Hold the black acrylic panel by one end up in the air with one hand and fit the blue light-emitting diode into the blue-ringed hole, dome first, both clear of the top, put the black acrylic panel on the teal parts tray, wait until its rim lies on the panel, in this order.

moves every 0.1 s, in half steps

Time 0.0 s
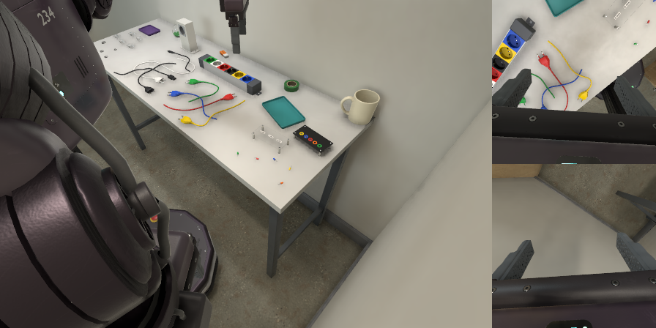C550 R481579258500600500513500599110e408495242 L492589439500600500487500401110e426500468

R497498500500500500460 L497498500500500500460
R498500501500498497460 L497500500500502497460
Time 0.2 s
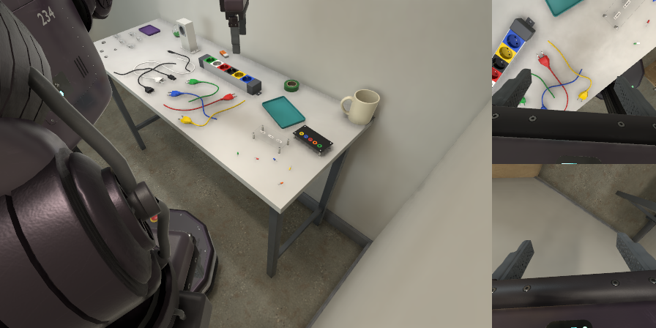C550 R481579258500600500513500599110e408495242 L492589439500600500487500401110e426500468

R501502504498496494460 L497504500501502494460
R503504508497492490460 L496510498500506490500
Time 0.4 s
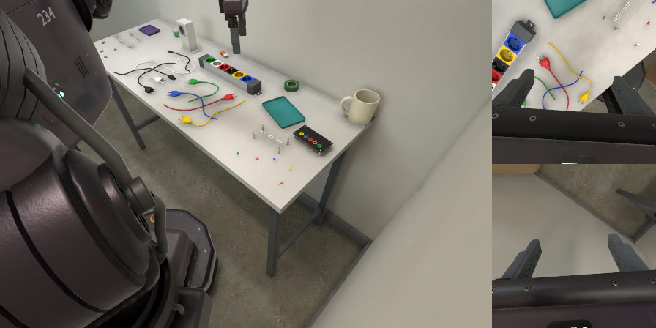C550 R481580258502600499512500599089e407496241 L492589438502600500486500401103e425501469

R508504514496488482460 L493516498499510486460
R512506518496482475460 L493522498498512481460
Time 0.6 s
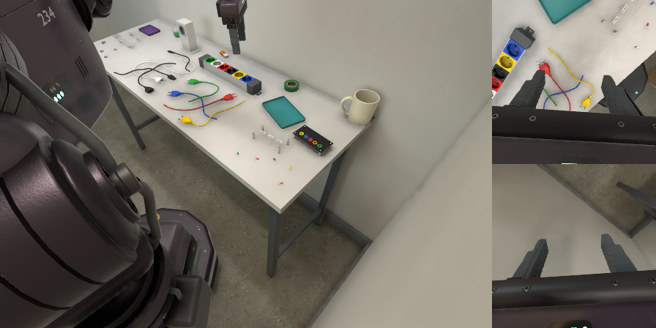C550 R483581260511599498505502600063e405497240 L492592438509600499481501402067e422504472

R515508522495480471460 L493526495498514478460
R516508523495478471460 L494526492500516477460
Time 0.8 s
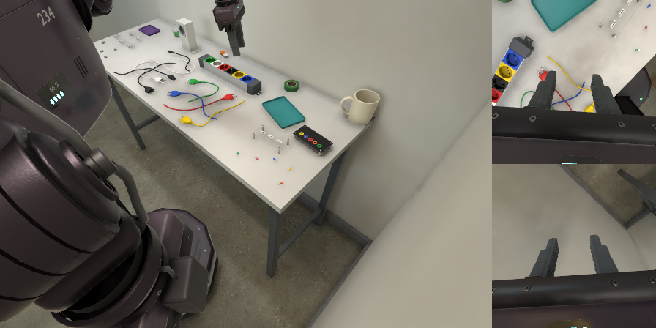C550 R485582263522598497497504600034e402500237 L491595438517598498476502403038e418509476

R517508525494478469473 L494526492500516474469
R517508525494478469500 L494528492500516474500
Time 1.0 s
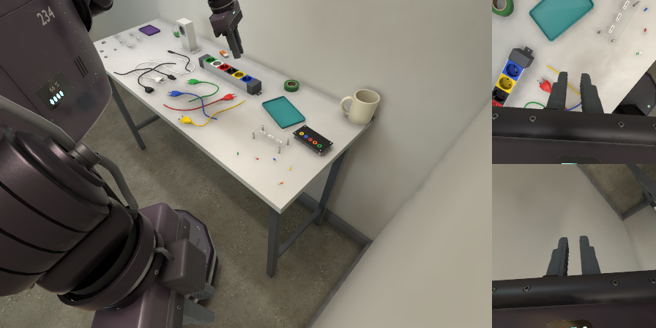C550 R487583265530595497491506599014e399503235 L491597437524597497471504404017e413513478

R516506523494478469500 L492526493499516476500
R516506523494478469500 L492526493499516476500
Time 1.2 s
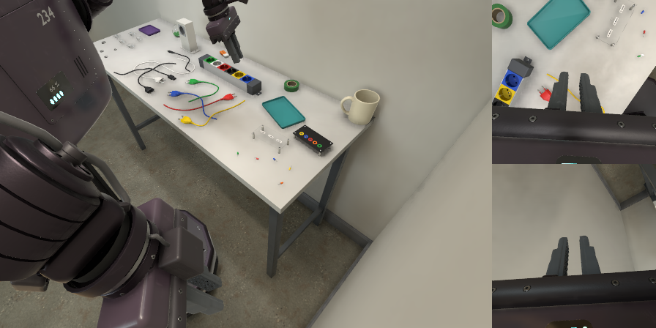C550 R489583267542591497484510598015e396507232 L491601436533594494466506406014e407513478

R514506524494478469500 L493526491499516476500
R514508524495478471500 L496524488500516477500
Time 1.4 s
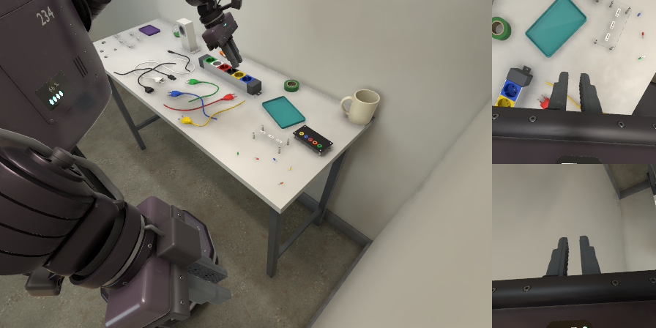C550 R491584271554584500475517595015e394512229 L490604435543590491459510409014e402512477

R516506526495478471500 L499522483501516482500
R517506525494478469500 L506524472503516490500
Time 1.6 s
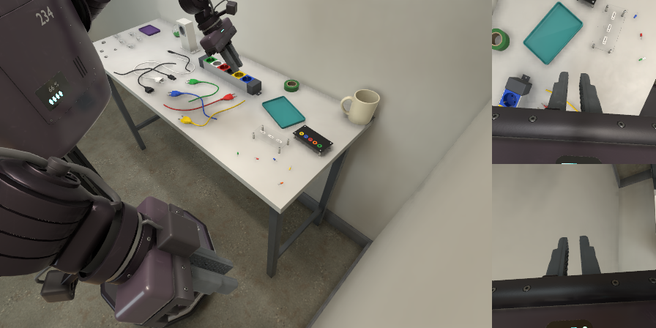C550 R492585273561579502471520593015e392519227 L490606433547588489456513411014e401512477

R516506526494478469500 L516524459503516498500
R513504526494480474500 L521522455504514505500
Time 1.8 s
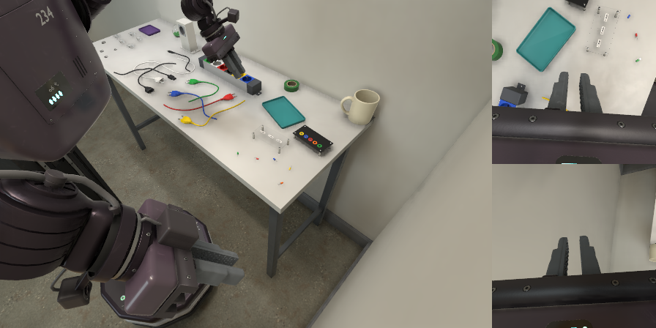C550 R495586276571570506465528589015e389530224 L492610428547587487449514415014e405516479

R510502523495484478500e491668495 L519518457505512509500
R508502519496486482500e493646511 L517514461505510509500
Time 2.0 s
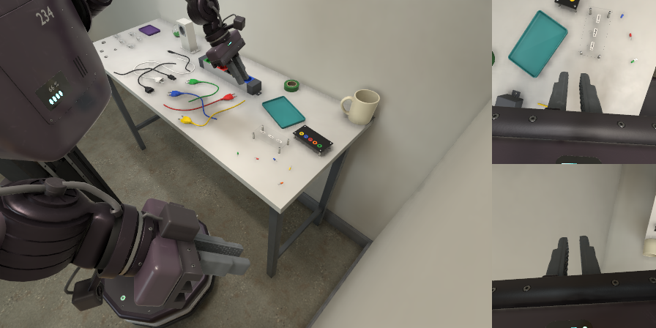C550 R496586279576564510461532587015e389549223 L495612423543589486445514418014e413524482

R504506512498490484500e481610521 L517514464506508508500
R504502515496488482500 L515516465505508509500
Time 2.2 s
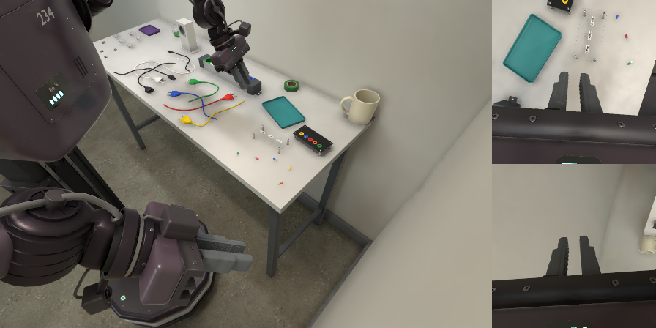C550 R497587280579560513460535584015e387562225 L497613419540591487442514420014e420536483

R504502515495488481500 L517518466506508511500
R505500516495488481500 L519520462506508511500e578622466
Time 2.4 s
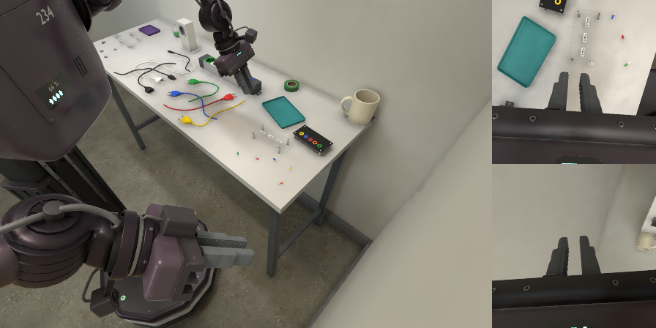C550 R498587282582556515459539582015e383570229 L499615416536592487440513421014e427552482

R505502516496488482500 L518520458506510511500e577562465
R505502516496486482500 L519518459507510509500e574518467
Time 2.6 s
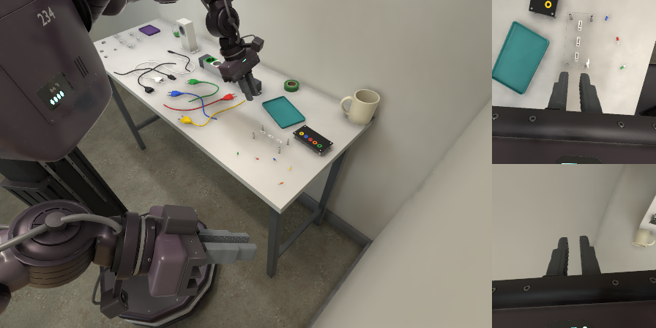C550 R499587284585549519457544579015e380576231 L501618410531594488435512425014e435559478

R504502515496486482500 L517518461507510509500e567496472
R505502516498486481500 L517522461506510511500e566490468
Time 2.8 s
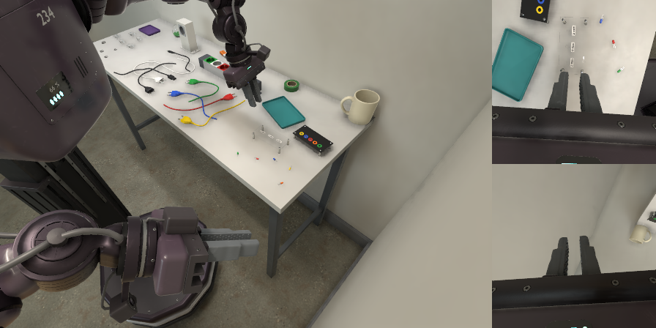C550 R500588285587545521456547577015e377580235 L503620407528595489433511427014e443559474

R507502522497484477500 L522530454507512512500e576490455
R508502527493480472500 L528538445510514515500e587494439
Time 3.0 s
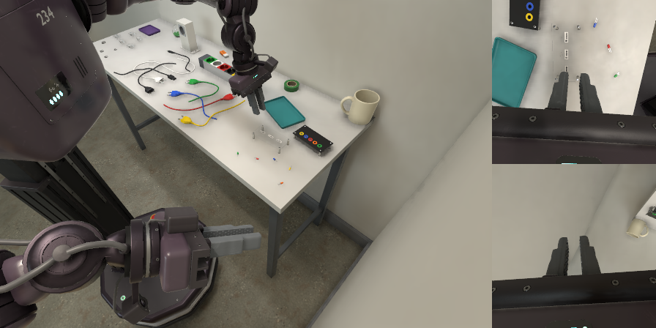C550 R501588288589536528456553572015e373584238 L506624400521597491428510431014e451558469

R510504528494478469500 L530544441508516517500e583494431
R510504528492478468500 L527548440508516517500e574496429
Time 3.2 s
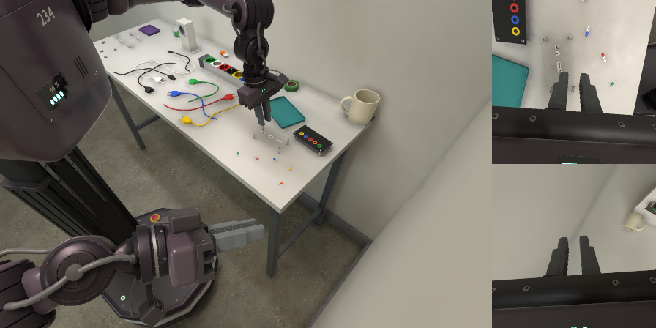C550 R503589292590526535457560567015e371588242 L510630394514599493423507436014e460557462

R507504528492478468500 L521550450508516517500e567494424
R507502528494478469500 L518550458508516514500e555488431
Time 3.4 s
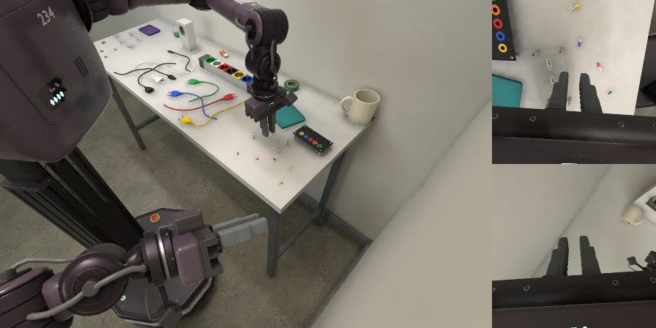C550 R504589295589517542459567561015e370590244 L513636388507600496419504441014e468557454

R506502526494480474500 L514546469507512512500e543492438
R503502523495484478500 L509538480506510511500e531492449
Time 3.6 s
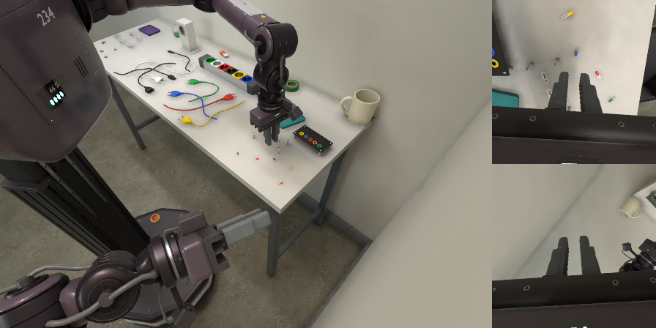C550 R505590297587509548461573557015e370592245 L514641385502600499416501445014e472555447

R501500517498488484500 L504528489502506506500e521490465
R499500511500492490500 L502516496501504502500
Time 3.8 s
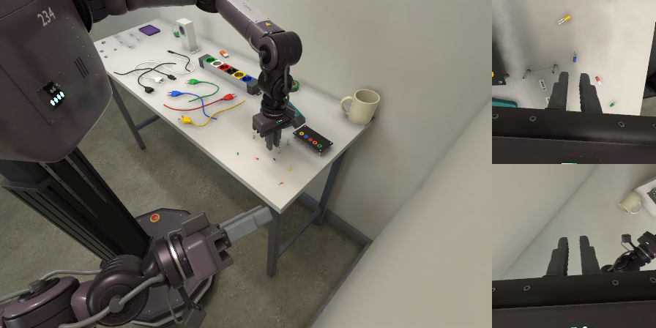C550 R505590298586506550463575555015e371592246 L515643384501600500415500447014e475554443

hold
R497498502499500498500 L496500501500500500500
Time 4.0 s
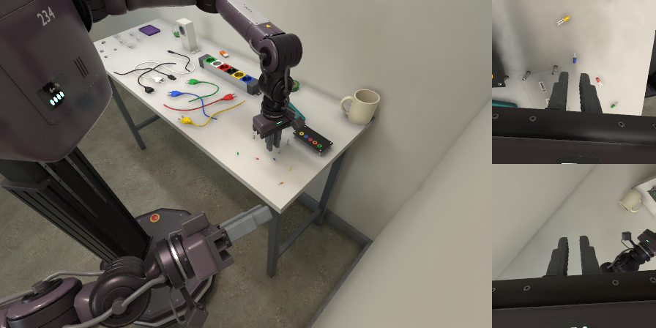C550 R505590299586504552463575555015e371593246 L515644384500600500415500448014e475554442

hold
hold
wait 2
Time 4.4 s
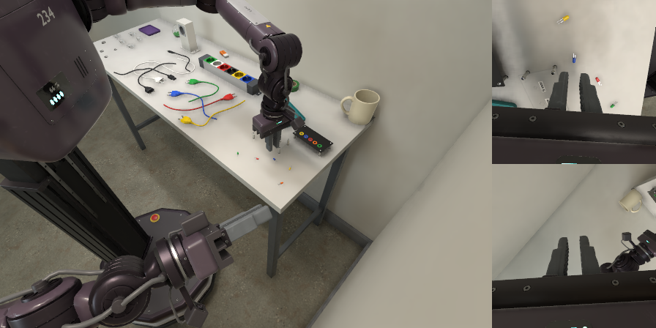C550 R505590299586504551464576554015e371593246 L515644384500600500415500447014e475554442

hold
R496496501 L497498502
hold
